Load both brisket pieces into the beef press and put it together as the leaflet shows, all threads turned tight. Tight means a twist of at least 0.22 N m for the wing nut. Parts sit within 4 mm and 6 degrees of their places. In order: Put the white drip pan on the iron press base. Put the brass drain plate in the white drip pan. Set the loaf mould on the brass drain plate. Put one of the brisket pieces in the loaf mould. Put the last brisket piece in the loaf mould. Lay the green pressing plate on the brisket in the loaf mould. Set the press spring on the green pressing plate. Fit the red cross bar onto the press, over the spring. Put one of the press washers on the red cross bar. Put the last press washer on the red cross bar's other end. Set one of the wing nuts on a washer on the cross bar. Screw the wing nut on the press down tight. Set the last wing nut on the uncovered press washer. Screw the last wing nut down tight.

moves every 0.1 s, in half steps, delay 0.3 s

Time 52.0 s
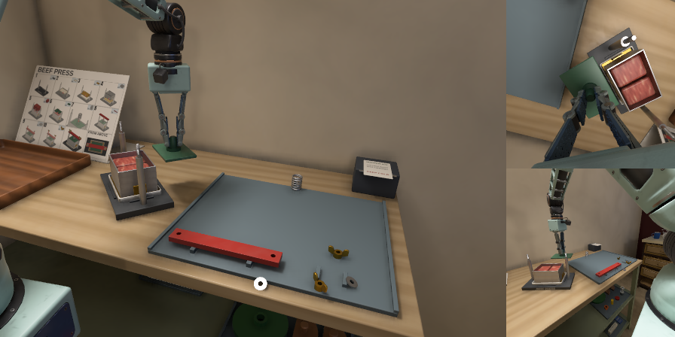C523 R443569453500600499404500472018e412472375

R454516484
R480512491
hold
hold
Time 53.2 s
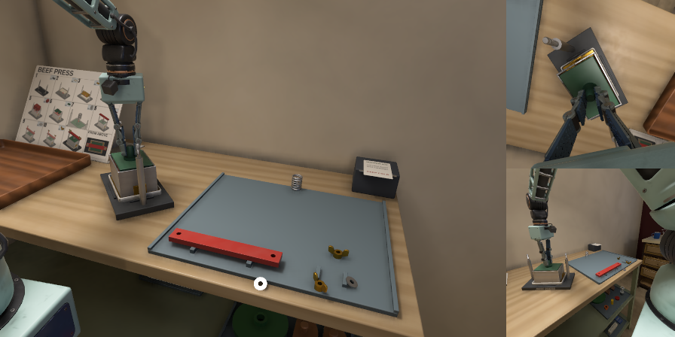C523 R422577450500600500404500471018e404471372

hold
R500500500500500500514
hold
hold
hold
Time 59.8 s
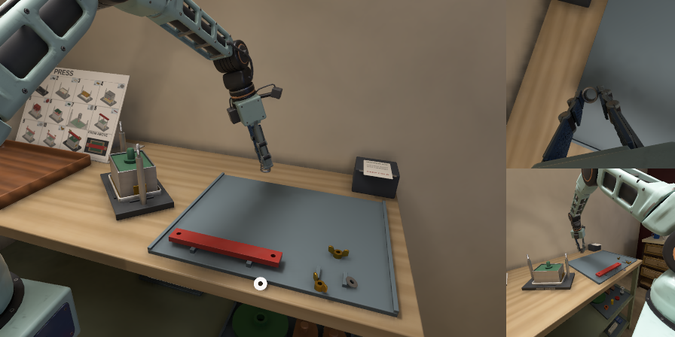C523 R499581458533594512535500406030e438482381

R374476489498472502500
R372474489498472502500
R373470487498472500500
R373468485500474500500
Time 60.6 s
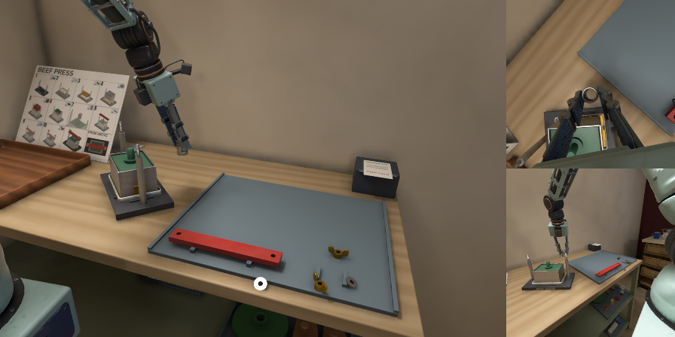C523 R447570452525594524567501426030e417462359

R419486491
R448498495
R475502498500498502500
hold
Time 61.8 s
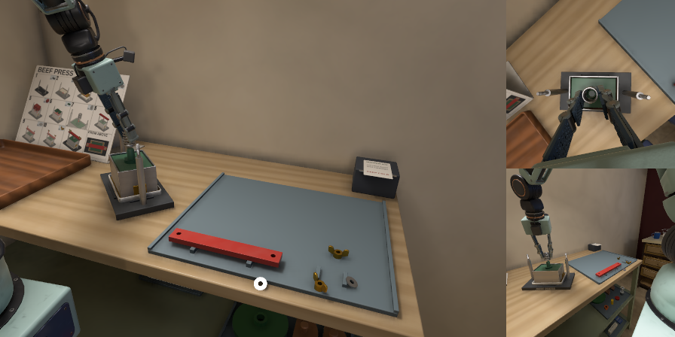C523 R422569448523594526573501432030e410459354

R500522500
R500510500
hold
hold
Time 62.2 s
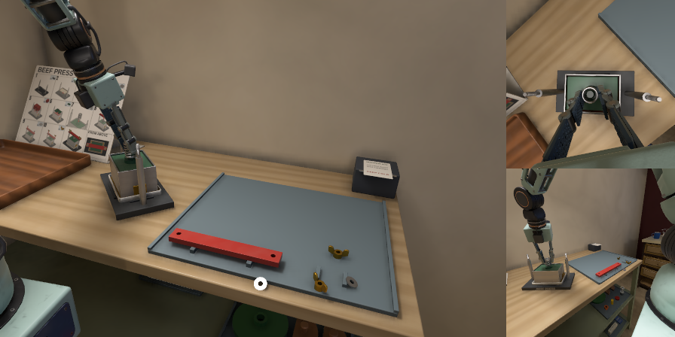C523 R422575448523594526573501432030e409461357

hold
R500500500500500500514
hold
hold
hold
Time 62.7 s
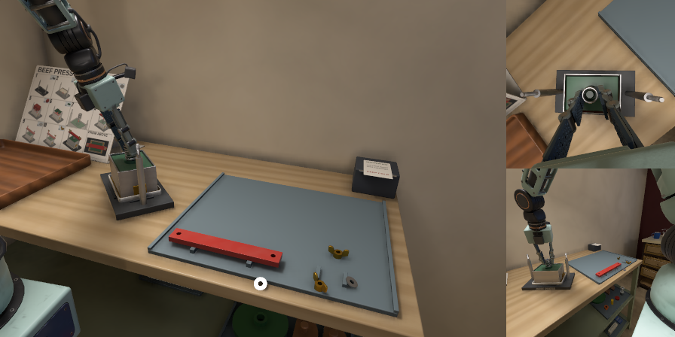C523 R422575448523594526573501432030e409461357

hold
hold
R500480500
R502458500
R514440497
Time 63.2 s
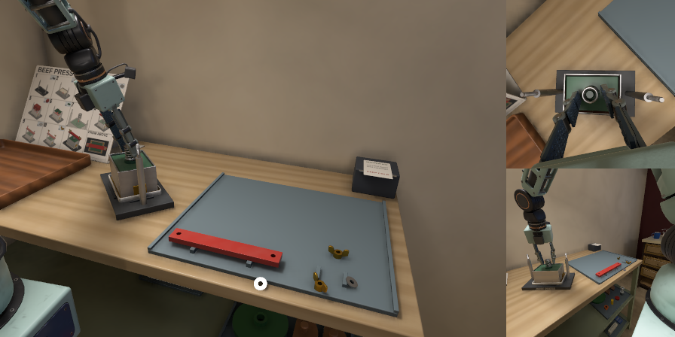C523 R422575448523594526573501432045e409461357

R531438492
R556456475498504500500
R577484455496510503500
R590512437495524505500
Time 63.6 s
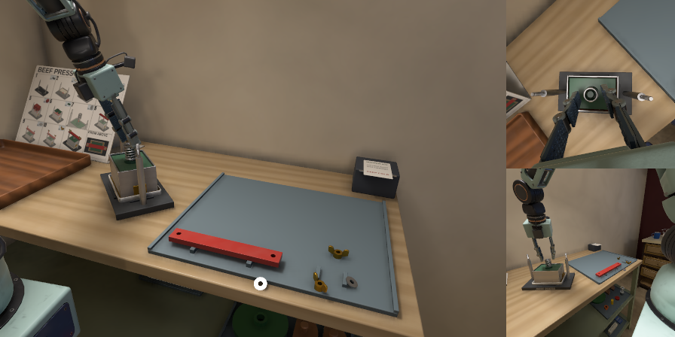C523 R424565448523594526573501432045e411458351

R590530424493536507505
R585540419492548512500
R582546416490556514500
R578548416491558516500
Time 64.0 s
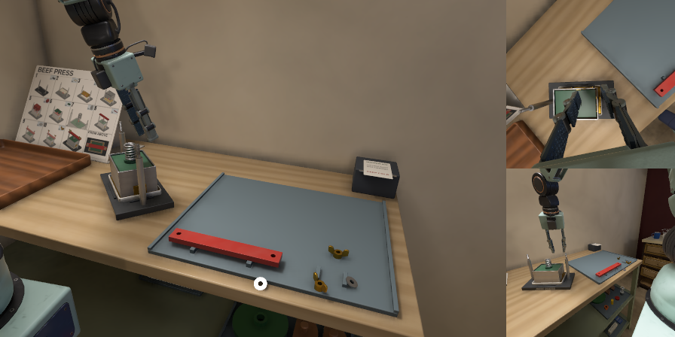C523 R441563437523595520564501423045e416456345

R576550415491562518500
R574550413495562519500
R572550416497558519500
R574550413499554516500
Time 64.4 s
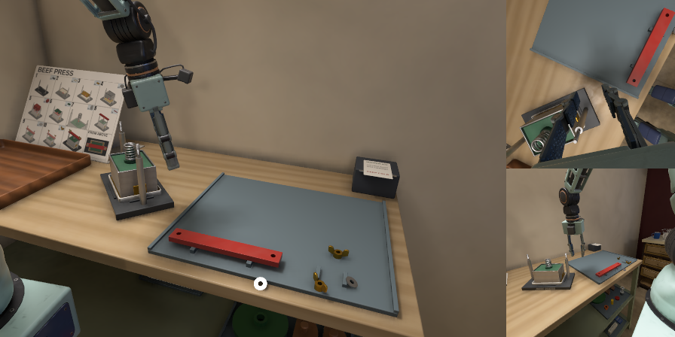C523 R458573419517598506526501404050e422456347

R574548417501546514500e535510514
R573542421502534510500
R567536431501522506500
R548528451
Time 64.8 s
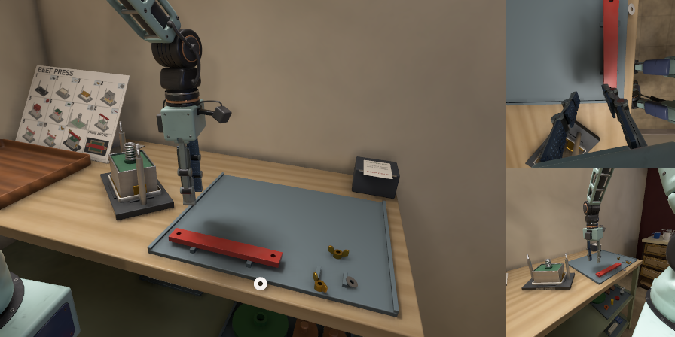C523 R474584400504600500484500401050e430458350

R531520468
R516510485500500498500
hold
hold
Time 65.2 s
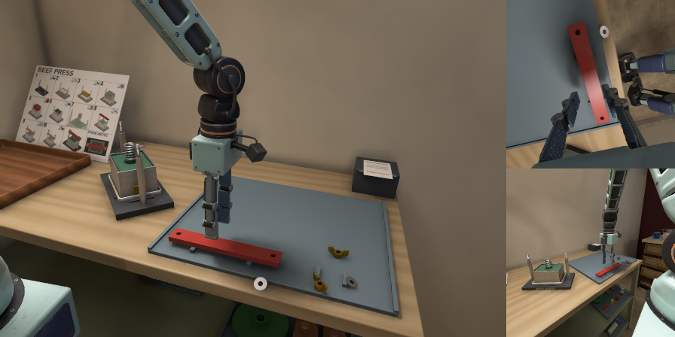C523 R487592387499600500470500405050e437460351

hold
hold
R502516500
R502532500500498500500
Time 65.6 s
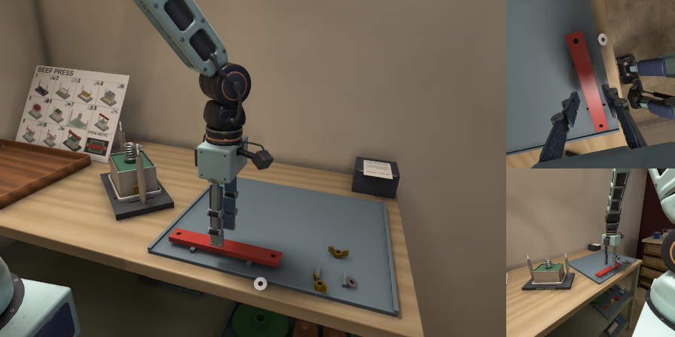C523 R488592386500600500470500405050e437460351

R502534500
R500526498
R500514498
R500506500
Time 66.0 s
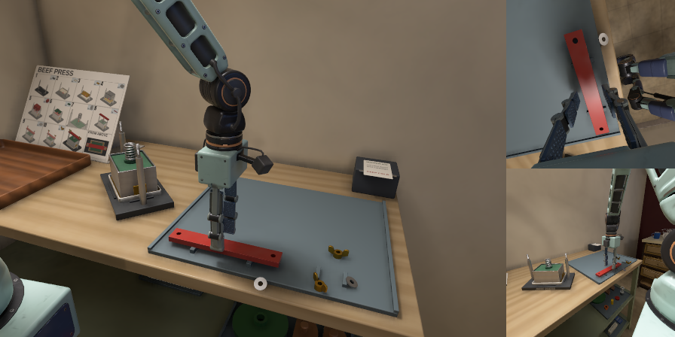C523 R489598386500600500471500404050e439462354

hold
R500500500502500500476
hold
hold
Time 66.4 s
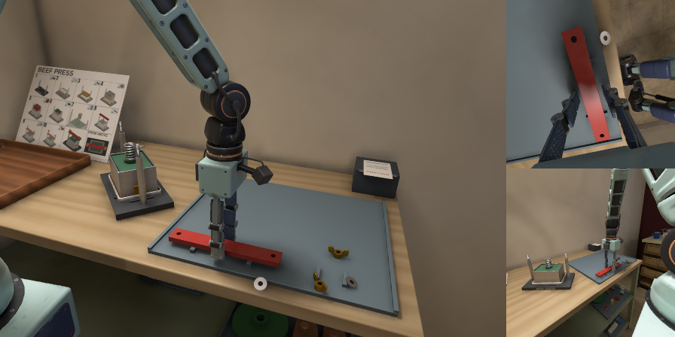C523 R489600386500600500471500404050e440463355

hold
hold
hold
hold
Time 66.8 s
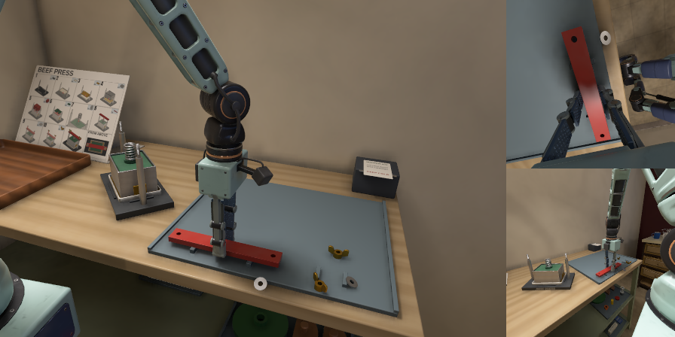C523 R489600386500600501471501404033e440463355

hold
R495480505
R488456514500504500500
R472432534500516500500
R453416551498528500500
R441410564498542500500
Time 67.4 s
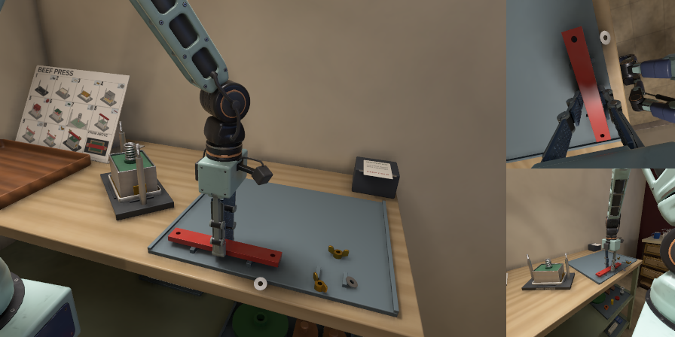C523 R488597387500600501470501405033e438461352

R433410569500556500500
R430414572500560502500
R425418577500560502500
R421426580500550502500
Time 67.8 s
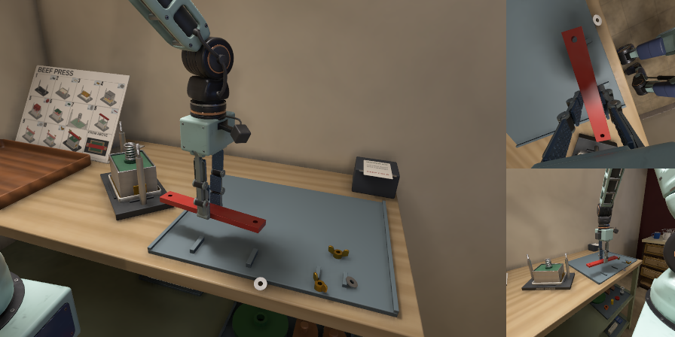C523 R477579398501600500447501415033e427456346

R417436580500538502500
R412446585502522502500e470506526
R410460588
R406472588
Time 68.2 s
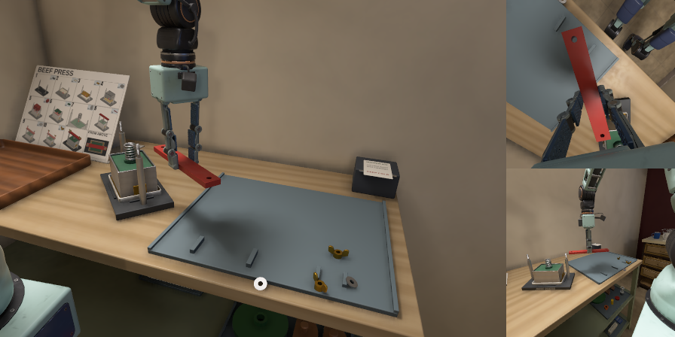C523 R460562415500600500418500443033e421456346

R406486588500500500500
R410500584
R416510574
R436516552
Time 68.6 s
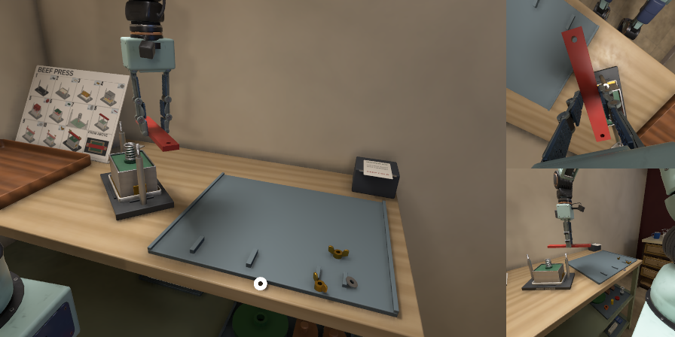C523 R440554434500600500414500448033e414460356

R457520532
R480512514
hold
hold
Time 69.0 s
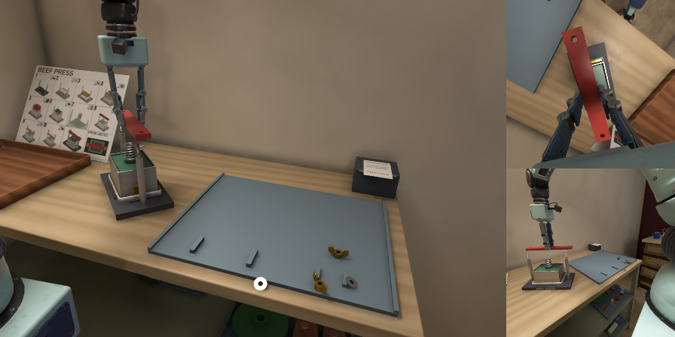C523 R423557448500600499414500448033e409465365

hold
hold
R500508502
R499516504500500502500
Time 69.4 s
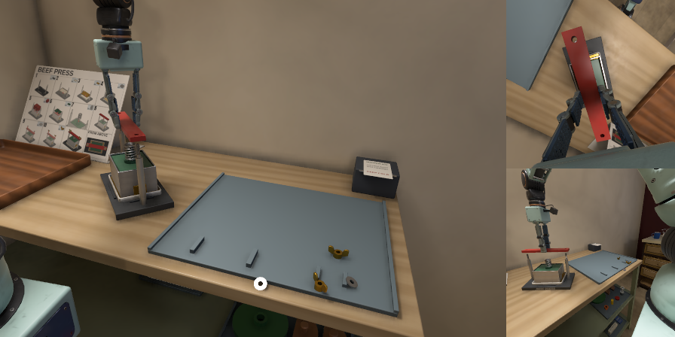C523 R422557449500600500414500448033e409465365

R498518502
R500512500
R500506498
hold
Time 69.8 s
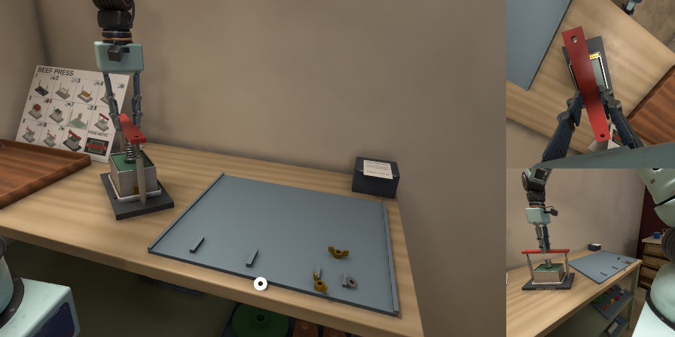C523 R422560450499600500414499448033e409466366

R500498500
hold
R500500500
R500516500
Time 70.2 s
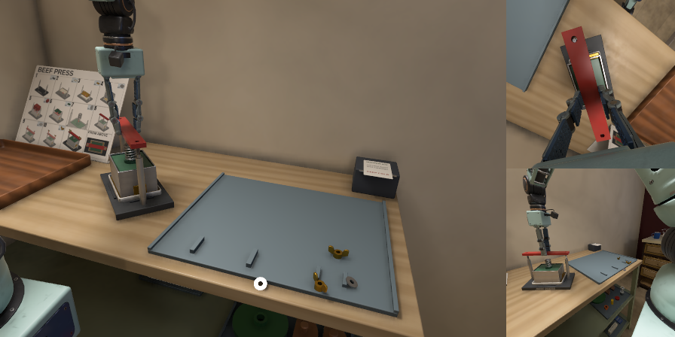C523 R422561449499600500414499448033e409466366

R500530500
R500534500
R500526500
R500514500
R500504500
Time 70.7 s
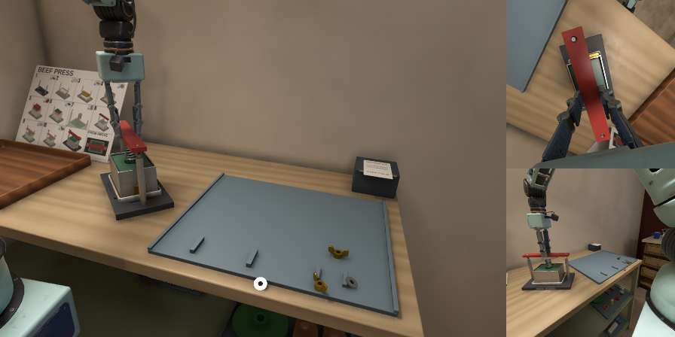C523 R422566450499600500414499448033e409467368

hold
hold
R500502500500498500514
hold
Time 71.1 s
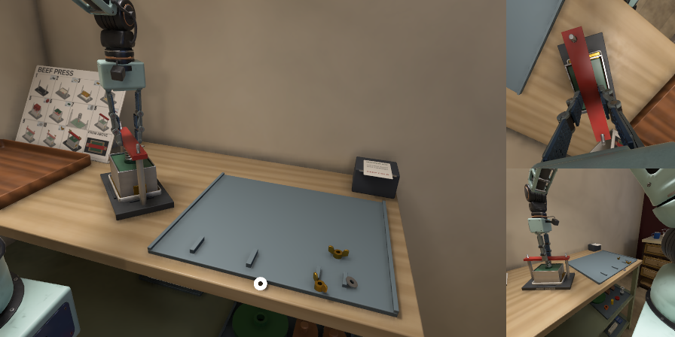C523 R422569450499600500414499448033e409468369

hold
hold
hold
hold
hold
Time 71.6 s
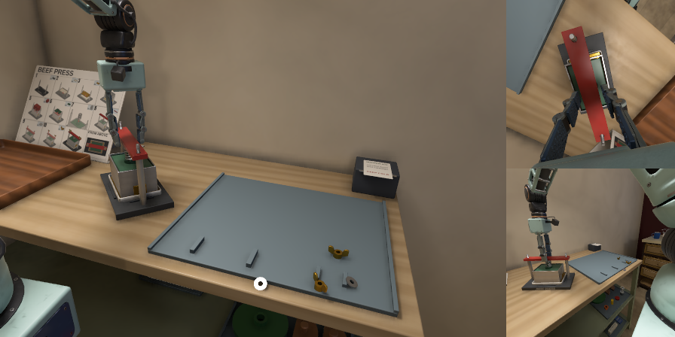C523 R422569450499600500415499448048e409468369

hold
R501478496
R506454487
R521442458
R538444428
R556462404498502500500
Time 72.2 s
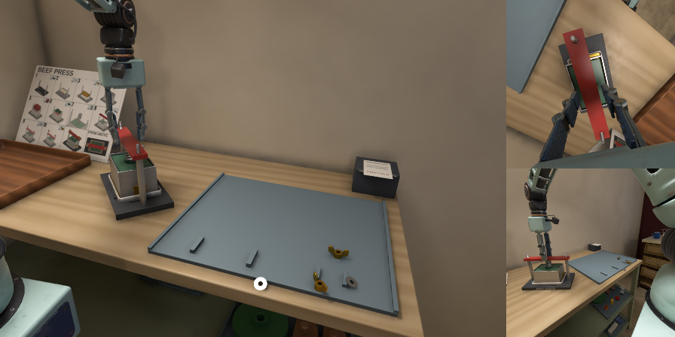C523 R423564448499600500415499448048e409466366

R568486392498504500500
R573508391500512502500
R580522394500522502486
R583534399500528500500
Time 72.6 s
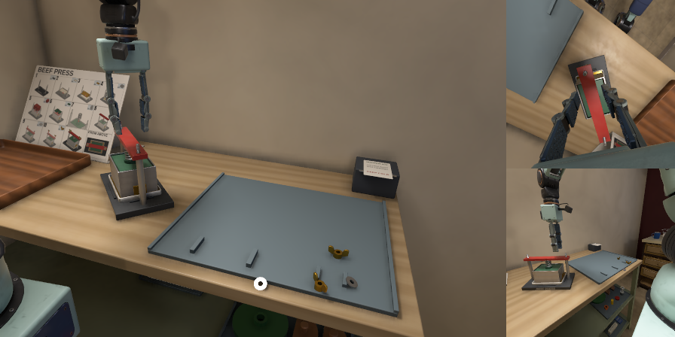C523 R434556429499600500414499449048e415457349

R582540406502532500500
R585546407504538501500
R586550413504540501500
R588556417502542500500
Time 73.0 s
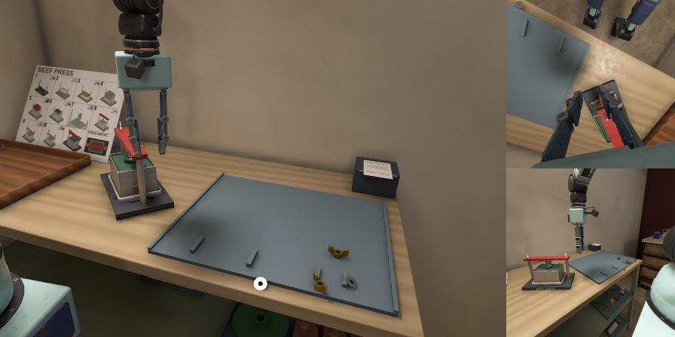C523 R452563407498600503406499467034e420453334

R589556421504542497500
R591558422504542497500
R594560426504538497500e523514549
R597560431504534497500
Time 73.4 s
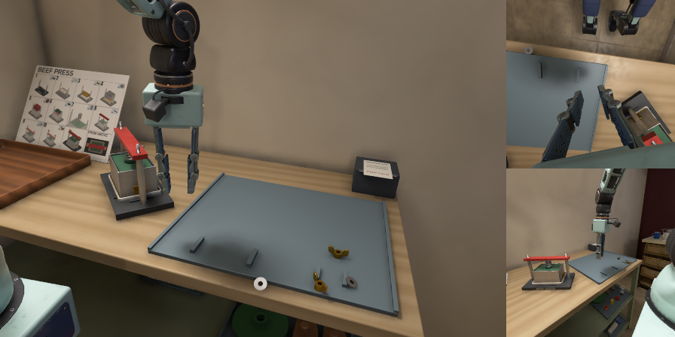C523 R471575389499600507400499498034e424452332

R596558436502528498500
R595556440502522498500
R588554447502514498500
R562544462
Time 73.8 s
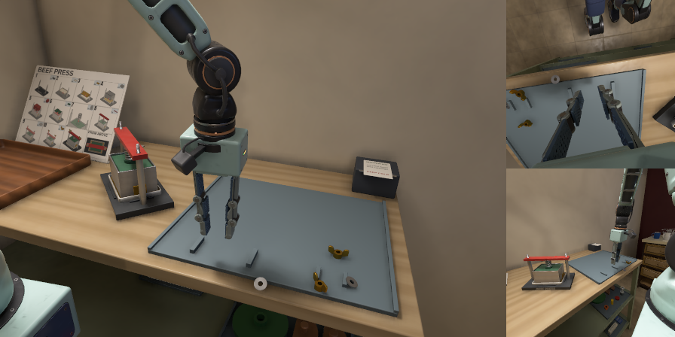C523 R492588373502599510403499524034e432456344

R536534475
R514518489
hold
hold
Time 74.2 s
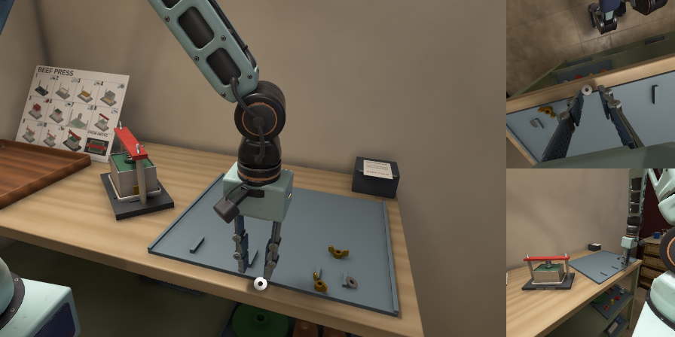C523 R506598364503599511405499530034e446463351

hold
R498504500500506500500
R498508498500514500500
R498512498502518498500
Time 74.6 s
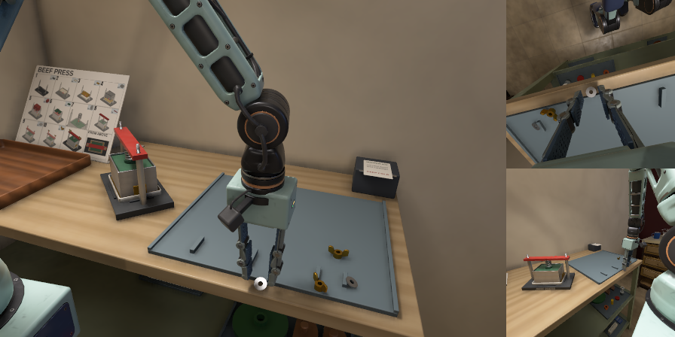C523 R506598364503599511404500530034e446463351

R498516498502518498500
R498522498502512500500
R498524500
R500516500
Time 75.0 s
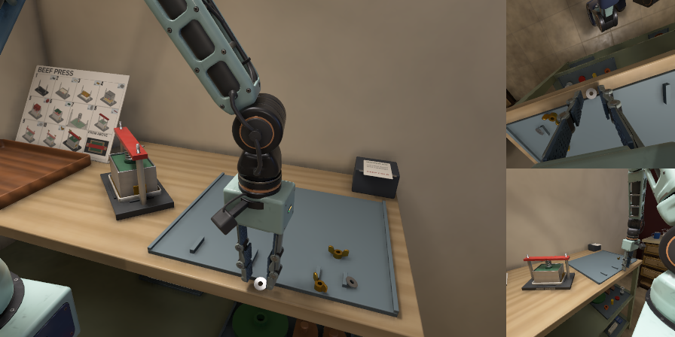C523 R506601364505599511409500542034e447464352

hold
hold
R500500500500500500484
hold
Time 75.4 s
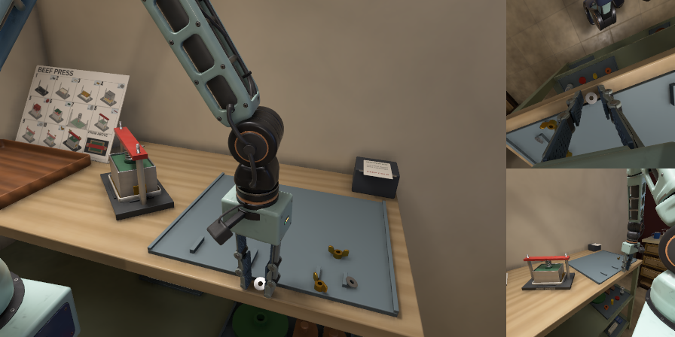C523 R506604364505599511409500542034e449465353

hold
hold
hold
hold
